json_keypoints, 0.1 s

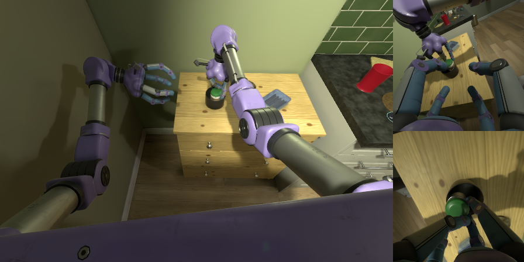R 750 -189 110, 0 0 -100, 42 -91 0, 0, tips 0 26 160, 35 5 190, -1 35 190, -38 4 191. L 673 47 221, -3 -92 -39, -94 -10 32, 76, tips 0 48 179, 48 0 179, 0 -48 179, -48 0 179. Camera 91 -8 737, 56 -6 -83, -11 -99 0
{"right": {"points": [750.3, -188.8, 229.9, 745.7, -179.7, 109.9, 754.2, -197.8, 109.9], "thumb": [0.0, 26.3, 160.0], "index": [34.5, 5.4, 190.1], "middle": [-0.6, 34.8, 190.1], "ring": [-38.1, 3.6, 190.8]}, "left": {"points": [676.2, 157.6, 267.3, 627.5, 42.2, 235.6, 717.8, 52.2, 205.4], "thumb": [0.0, 47.5, 179.0], "index": [48.0, -0.3, 178.6], "middle": [-0.4, -47.8, 178.8], "ring": [-48.3, 0.4, 179.1]}}

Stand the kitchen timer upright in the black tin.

{"right": {"points": [753.4, -188.1, 229.9, 748.8, -179.0, 109.9, 757.3, -197.2, 109.9], "thumb": [0.0, 26.9, 159.1], "index": [-13.4, 11.4, 167.1], "middle": [-7.7, 0.9, 177.0], "ring": [14.2, 18.1, 165.8]}, "left": {"points": [676.2, 157.7, 267.3, 627.4, 42.3, 235.7, 717.9, 52.2, 205.4], "index": [48.4, -0.3, 178.6], "middle": [0.4, -48.5, 178.7], "ring": [-48.2, 0.3, 179.1]}}
